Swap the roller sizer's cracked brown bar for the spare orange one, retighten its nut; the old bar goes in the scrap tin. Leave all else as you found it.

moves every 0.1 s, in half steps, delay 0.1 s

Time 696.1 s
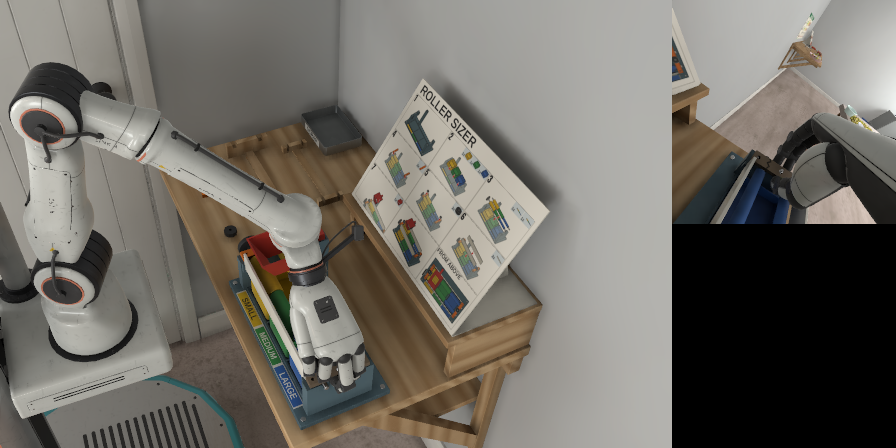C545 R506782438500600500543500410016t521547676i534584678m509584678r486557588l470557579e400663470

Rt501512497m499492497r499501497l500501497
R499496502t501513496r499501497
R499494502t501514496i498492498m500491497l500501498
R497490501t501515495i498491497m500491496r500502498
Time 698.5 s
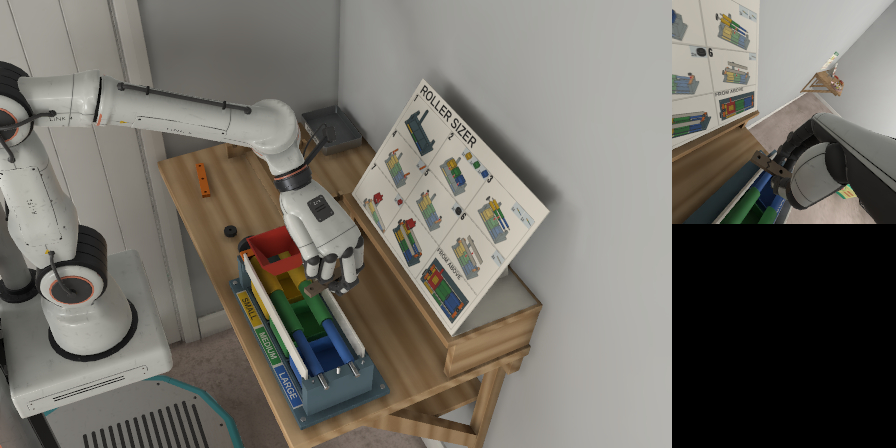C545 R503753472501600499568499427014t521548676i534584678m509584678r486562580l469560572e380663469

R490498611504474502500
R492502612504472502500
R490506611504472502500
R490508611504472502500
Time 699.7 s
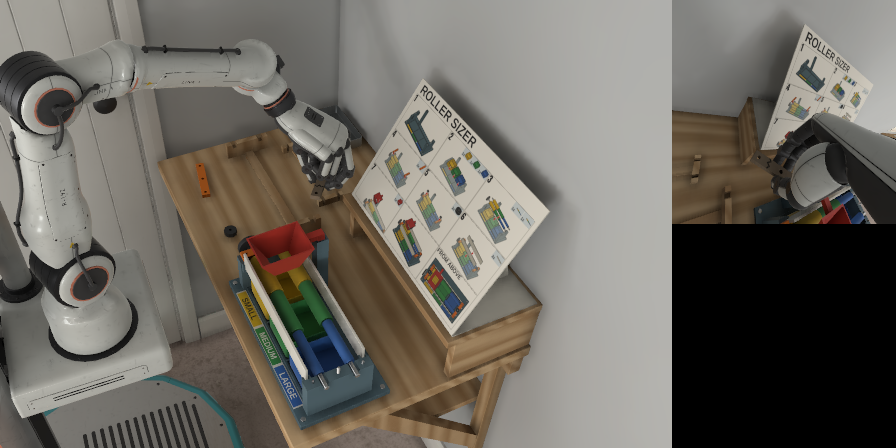C545 R498759544500600499598500480014t521548676i534584678m509584678r486562580l469560572e393663477

R495524611504470502500
R496526609504470500500
R496528609504472500500
R496530607503472499500
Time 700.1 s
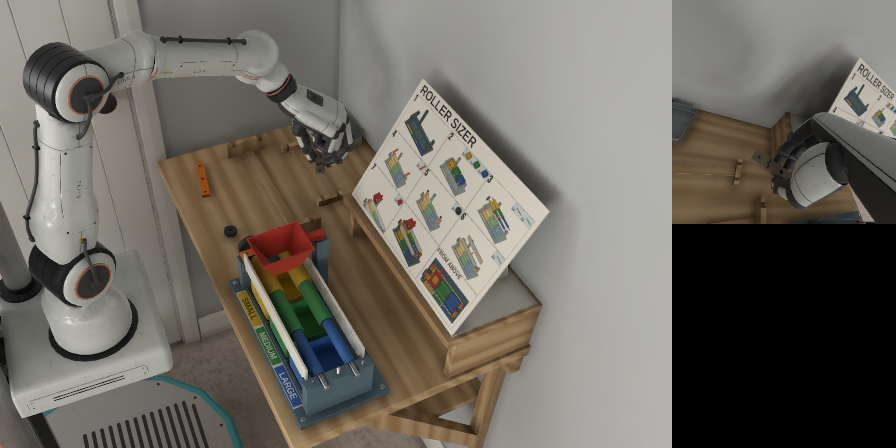C545 R496764568500600499600500502014t521548676i534584678m509584678r486562580l469560572e400665487

R497530605503472499500
R496532607504472500500
R498534608504474500500t500516495i498490497m500492497
R501536607504474500500
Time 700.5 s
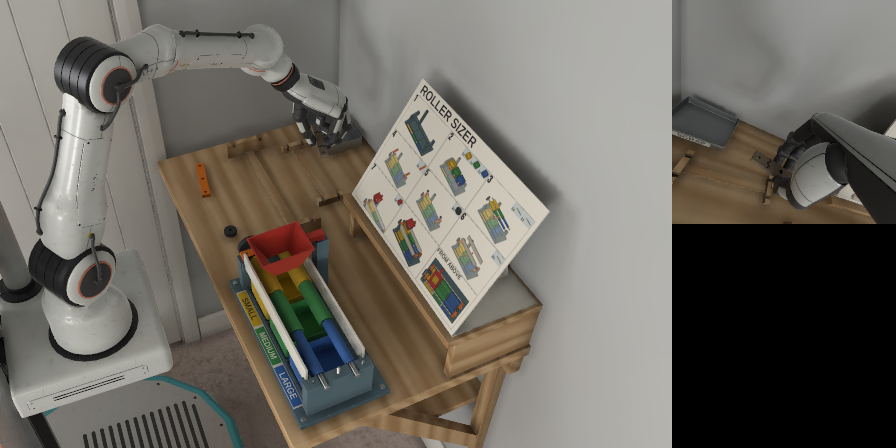C545 R496771591500600499598501522014t521548676i534583678m509584678r486562580l469560572e407670499

R502536605504474500500
R502538603504476500500
R505540602503478499500
R507544603503478499500
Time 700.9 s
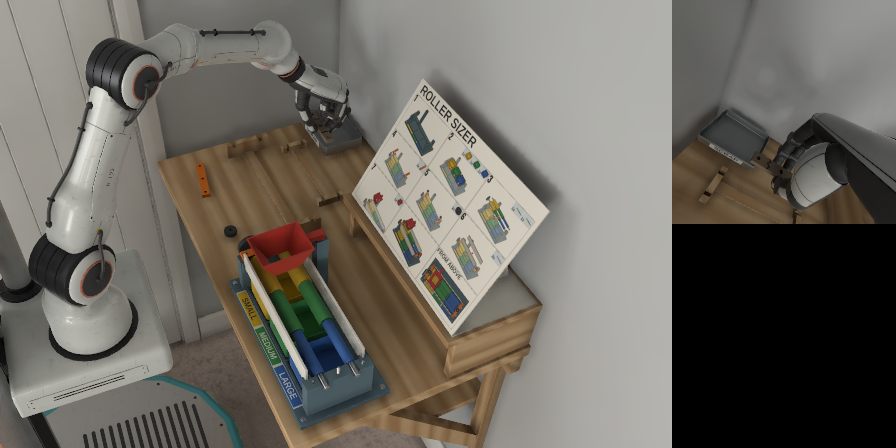C545 R496779614499600499592501540014t520548676i533583678m509584678r486562580l469560572e414678513

R508546599504478500500
R512546585504482500500
R516542572504484500500
R518538555504488500500
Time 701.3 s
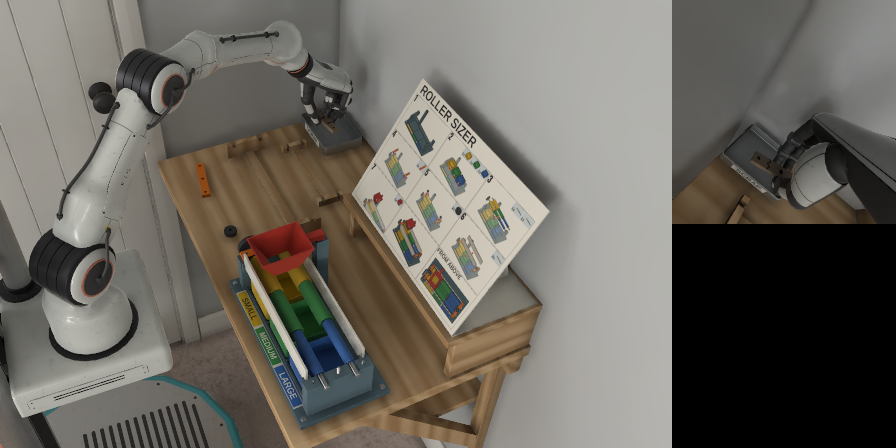C545 R498788635499600498585502553014t520548676i533583678m509584678r486562580l469560572e421692527

R519534538505492498500
R514526523
R512518512
R507510503
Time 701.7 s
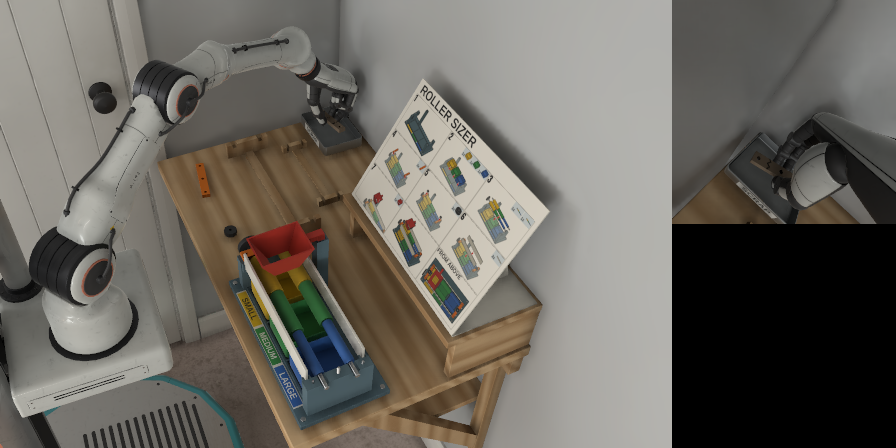C545 R501795643500600500582501557014t520548676i533583678m509584678r486562580l469560572e425702534

hold
hold
hold
hold
hold
